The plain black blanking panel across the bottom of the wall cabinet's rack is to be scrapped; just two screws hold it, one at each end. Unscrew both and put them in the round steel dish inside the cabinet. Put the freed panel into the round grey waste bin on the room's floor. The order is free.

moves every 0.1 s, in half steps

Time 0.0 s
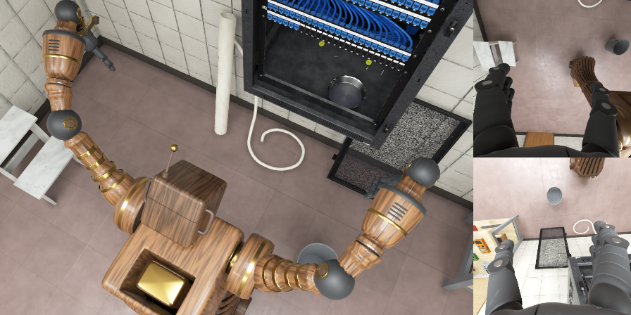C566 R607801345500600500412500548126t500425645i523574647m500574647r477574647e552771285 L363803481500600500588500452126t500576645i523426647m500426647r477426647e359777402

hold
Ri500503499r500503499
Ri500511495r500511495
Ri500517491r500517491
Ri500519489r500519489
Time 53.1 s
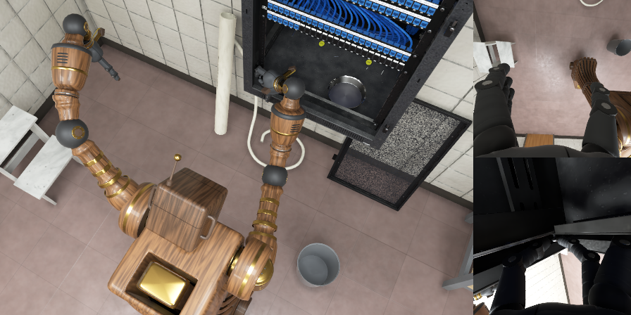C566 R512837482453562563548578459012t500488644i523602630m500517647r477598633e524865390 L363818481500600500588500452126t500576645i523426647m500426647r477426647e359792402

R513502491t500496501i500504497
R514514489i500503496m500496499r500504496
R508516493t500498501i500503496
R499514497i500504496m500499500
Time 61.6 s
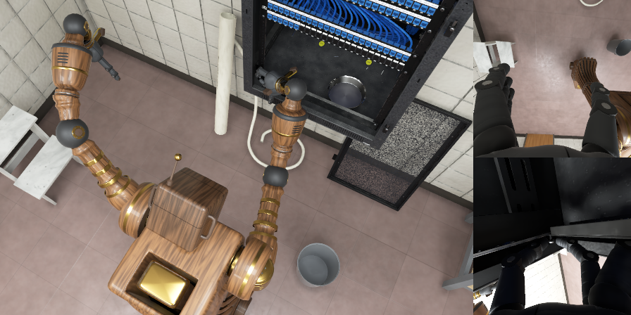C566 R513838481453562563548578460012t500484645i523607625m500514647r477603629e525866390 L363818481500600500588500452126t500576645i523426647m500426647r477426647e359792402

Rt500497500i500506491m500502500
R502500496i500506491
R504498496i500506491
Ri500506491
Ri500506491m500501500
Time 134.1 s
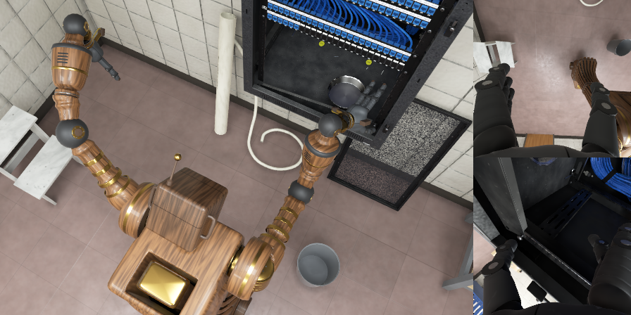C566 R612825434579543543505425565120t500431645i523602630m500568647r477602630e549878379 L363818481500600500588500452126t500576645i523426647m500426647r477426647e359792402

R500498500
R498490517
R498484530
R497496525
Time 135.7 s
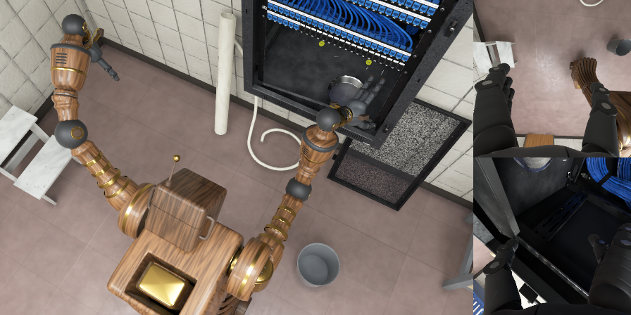C566 R610823438579543543505425566118t500433646i523602630m500568647r477602630e547876381 L362818481500600500588500452126t500576645i523426647m500426647r477426647e359792402

R520524496
R529512490t500501500
R534500486
R528488480t500498500
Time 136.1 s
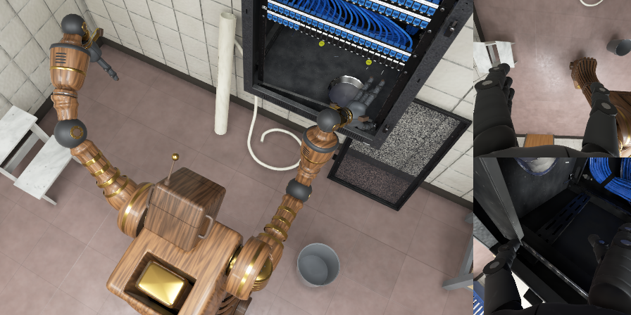C566 R611825438579544543507424565116t500434646i523602630m500568647r477602630e548876379 L361819482500600500588500452126t500576645i523426647m500426647r477426647e359792402

R521482479t500498500
R512480488t500498500 L512492490
R504482496t500499500
R500496496 L501494489
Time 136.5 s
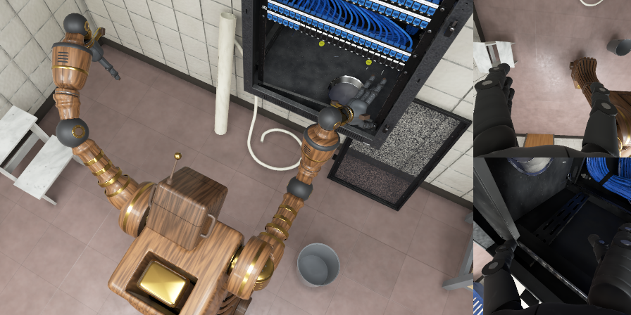C566 R611824439579544543508423564122t500429645i523602630m500568647r477602630e547875380 L363818482500600500588500452126t500576645i523426647m500426647r477426647e359792402

R500508496
R508516493
R516518490t500501500
R525508486 L504498500
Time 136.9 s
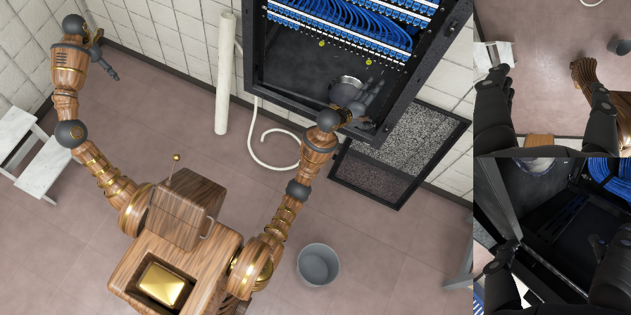C566 R611826439579543543506424565119t500432646i523602630m500568647r477602630e547878380 L362818481500600500588500452126t500576645i523426647m500426647r477426647e359792402

R529496481
R522480478
R506468479
R487474498t500508503
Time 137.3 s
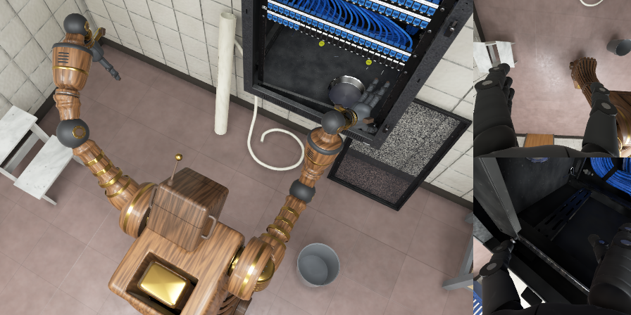C566 R614824435579543543506424565124t500427644i523602630m500568647r477602630e550876379 L363817481499600500588500452126t500576645i523426647m500426647r477426647e359792402

R481492520t500507502
R484510523t500502501
R493522514
R508526502
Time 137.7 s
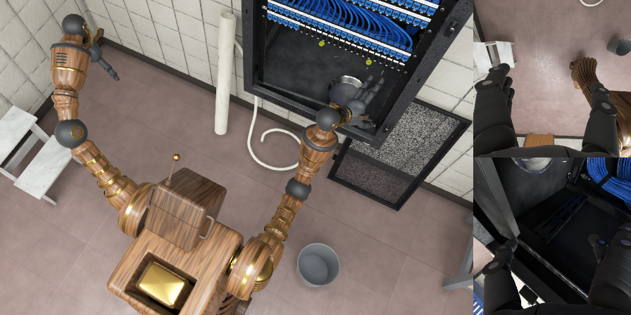C566 R610824439579543543505425566120t500431645i523602630m500568647r477602630e547876380 L362818481500600500588500452126t500576645i523426647m500426647r477426647e359792402

R521520490t500501500
R526506484
R528492480
R515476478
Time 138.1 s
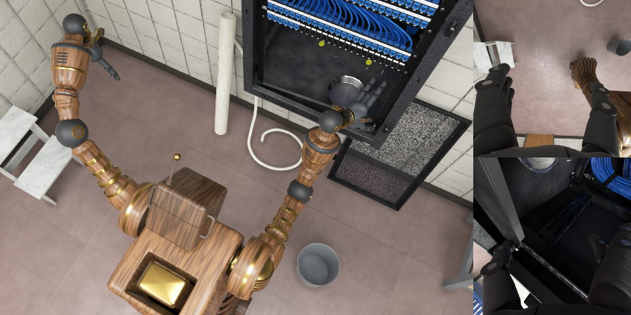C566 R614827438579544543507424565125t500425643i523602630m500568647r477602630e549878379 L362818482500600500588500452126t500576645i523426647m500426647r477426647e359792402

R499468484t500507502
R487478503t500509503
R481492520t500507502
R485508522t500505502
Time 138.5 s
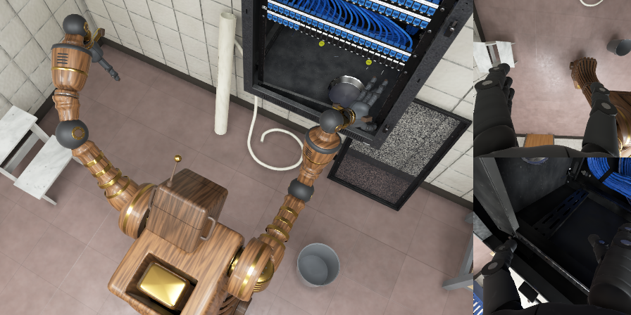C566 R612822437579543543505424565120t500431645i523602630m500568647r477602630e548874380 L363818481500600500588500452126t500576645i523426647m500426647r477426647e359792402

R494524513
R509526500
R521520493
R527506486t500501501
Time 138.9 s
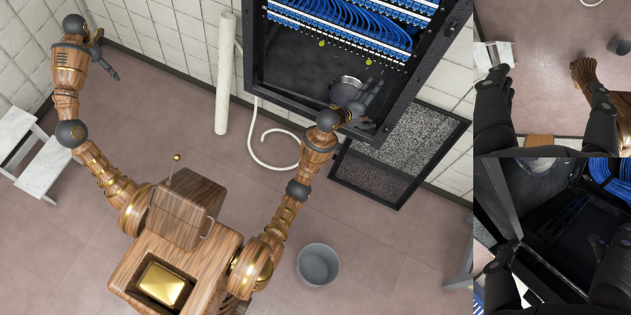C566 R611826439579544543506425565117t500433646i523602630m500568647r477602630e547877380 L362818481500600500588500452126t500576645i523426647m500426647r477426647e359792402

R529494481
R524482478t500499500
R518478473 L508494493
R511490468
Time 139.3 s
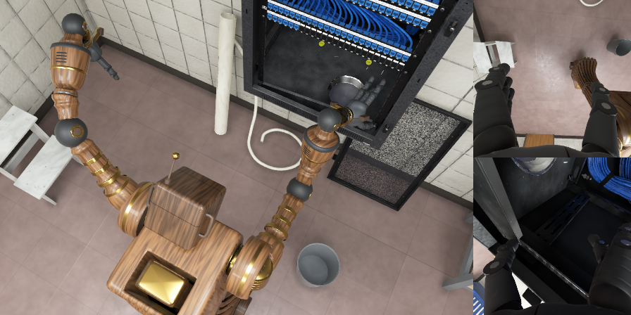C566 R611825438578545543508424564118t500432646i523602630m500568647r477602630e548876380 L362819482500600499588500452126t500576645i523426647m500426647r477426647e359792402

R506500465t500499500
R506500470
Rt500498499
R502502501 L501502503
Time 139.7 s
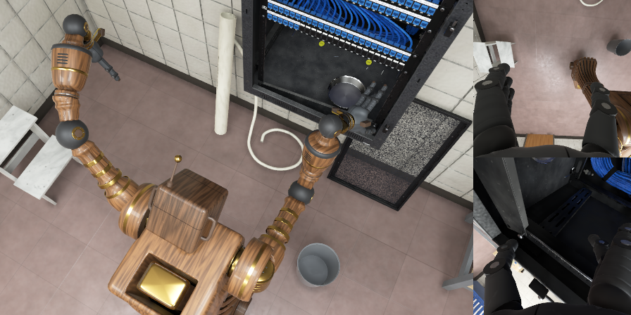C566 R612825433579543543506424565119t500431646i523602630m500568647r477602630e549878379 L363817480499600500588501452126t500576645i523426647m500426647r477426647e359792402

hold
R496498503
hold
R500498496
